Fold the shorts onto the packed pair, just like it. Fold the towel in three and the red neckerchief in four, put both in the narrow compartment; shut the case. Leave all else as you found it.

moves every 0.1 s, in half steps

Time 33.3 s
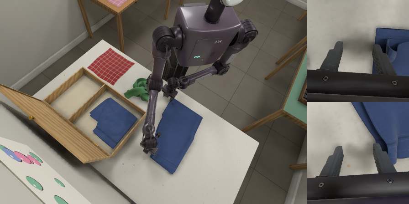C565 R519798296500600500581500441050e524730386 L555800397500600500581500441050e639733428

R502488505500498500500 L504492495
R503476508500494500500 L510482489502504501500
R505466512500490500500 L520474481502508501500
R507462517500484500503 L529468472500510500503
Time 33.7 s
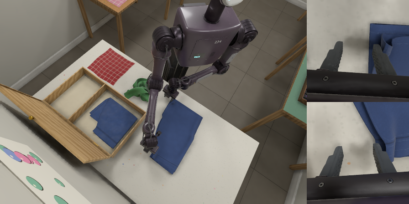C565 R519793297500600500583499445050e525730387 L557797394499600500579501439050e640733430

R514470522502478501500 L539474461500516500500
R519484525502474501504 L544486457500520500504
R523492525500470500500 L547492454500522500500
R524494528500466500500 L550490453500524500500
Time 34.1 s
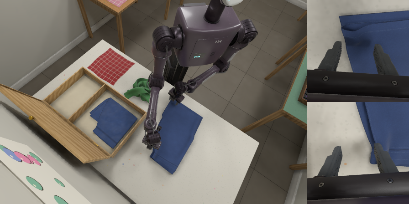C565 R523789302500600500593500462054e527732392 L567793384499600501569501428054e641733433

R526494528500464500500 L552492454498526499500
R527494531500464500503 L552494452498526499504
R528494529500464500500 L552496452500526500500
R530496530500464500500 L552496452500528500500
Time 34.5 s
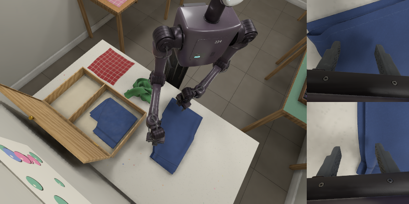C565 R528788309500600500599500490057e529733397 L578791373499600501553501415058e640733435

R532498531500464500500 L552496452498528499500
R531498533500462500504 L550496453498526499503
R532498531500464500500 L547496454500524500500
R532498531500466500500 L547496454500524500500
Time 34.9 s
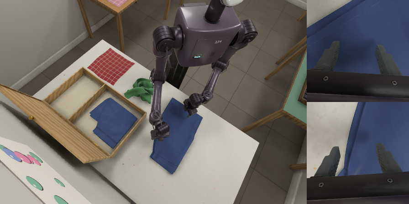C565 R535788315500600500598500518061e531733403 L589791362499600501534501406061e637733434

R533498532500466500500 L545496453498524499500
R536498531500466500500 L543498454498524499503
R539500530500466500500 L543498454500524500500
R540500531500466500504 L543496454500524500500
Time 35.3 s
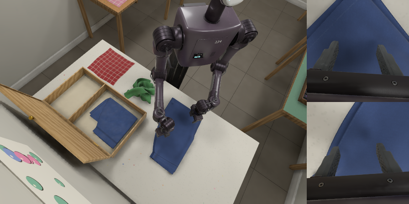C565 R543788322500600500590500544061e532733408 L599791352499600500516501401064e635733428

R540500531501466498500 L543496454500524500500
R541498529501464498505 L541496453498524499500
R545500531500466500500 L540496455498522499500
R545500531500466500500 L540498455500522500504
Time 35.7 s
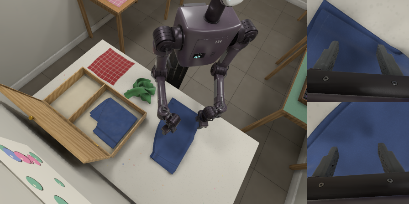C565 R552788328500600500575500566066e532733412 L608790341500600500497500400064e634732420

R548500530500466500500 L538498454500524500500
R549500531500466500503 L535496455498524499505
R549502531500466500500 L537496456498522499500e521486444
R550502529500466500500 L537498456500522500500e524484443
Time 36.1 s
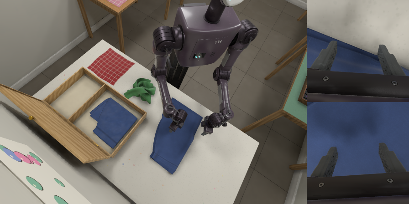C565 R563789335500600500555500584069e531733414 L617790330500600500479500402069e637730409

R547502527500470500500 L533498460500520500500e524484452
R540502524500474500500 L525498468500516500500e524484460
R527502518501482498500 L518498478500512500500
R517500511501490498500 L511498487
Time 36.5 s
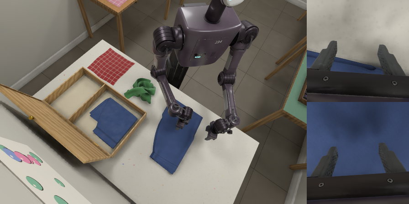C565 R572789339500600500537500593069e530733413 L623790322500600501466501406069e641727400

R508498506500494500500 L504498495498502499500
hold
hold
hold
L499498502
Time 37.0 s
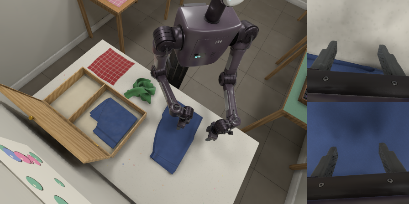C565 R573789340500600500534500594069e530733413 L623790322500600500466500406069e642727400

hold
R499500502 L497498501
hold
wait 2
B500500495
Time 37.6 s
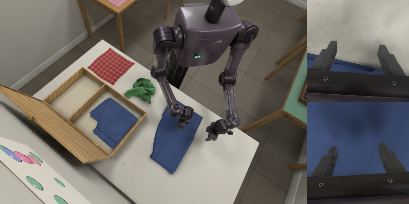C565 R573789340500600500535500594069e530733413 L623790321500600500466500406069e642726400

B499501482
B497502465
B496503451
L498496504 B496504443
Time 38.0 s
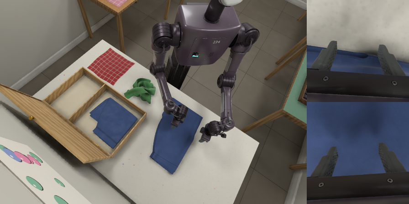C565 R564789342500600500544500590069e529733419 L612790319500600500457500410069e639727395

B496504441
R500500500 B496504446
B497503459
B498502475
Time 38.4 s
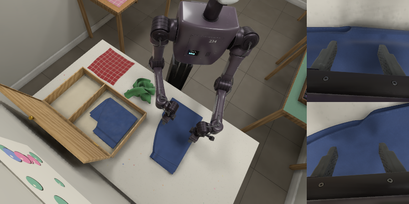C565 R550789348500600500558500581069e528733429 L593790317500600500442500419069e633726388

hold
hold
hold
hold
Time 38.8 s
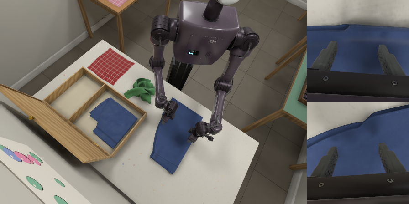C565 R549790348500600500559500581069e528733430 L592790317500600500441500419069e632726387

hold
R499504502 L500504504
R499512502 L500512504
R499522502 L500522504
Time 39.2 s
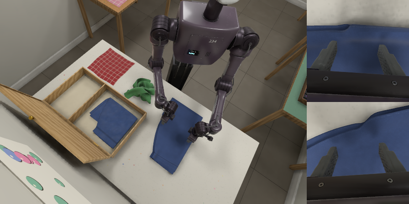C565 R549792349500600500559500581069e527733430 L592792318500600500441500419069e633726387

R501530503 L498528504
R499534502 L497530505
R498532504 L499530506
R498524504 L498522504
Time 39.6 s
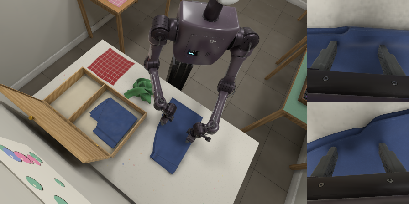C565 R549799349500600500559500581069e519733428 L592799318500600500441501419069e637726386

R499514502 L499514502
R501506503 L500506504
hold
hold
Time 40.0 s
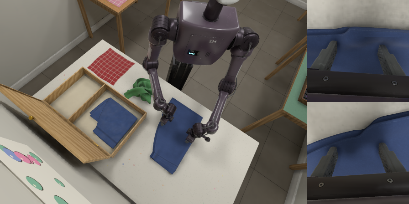C565 R549800349500600500559500581069e517733427 L592800318500600500441500419069e638726385

hold
R500500500 L499500502
R500502500 L499504502
R499504502 L502506501
R501504503 L502506501
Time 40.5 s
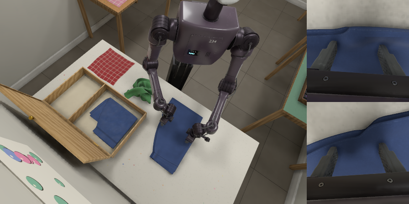C565 R549801349500600500559500581069e517733427 L592801318500600500441500419069e638726385

R501504503 L501506503
R499504502 L501506503
R499504502 L501506503
R501506503 L501506503
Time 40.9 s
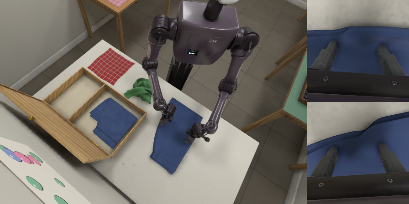C565 R549802349500600500559500581069e516733426 L592802318500600500442500419069e639725385

hold
hold
R501506503500500500495 L501506503500500500495
hold
hold
